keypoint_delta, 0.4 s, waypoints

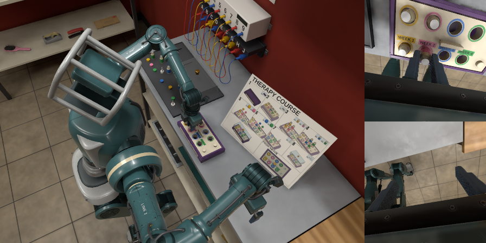R 193 889 286, 0 100 0, 45 0 -89, 110. L 39 1069 701, 0 100 0, 46 0 -89, 21. Base. Camera 1937, 0 83 56, 100 0 0

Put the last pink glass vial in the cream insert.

R500500501 L500516500506500489494500511 B500500500
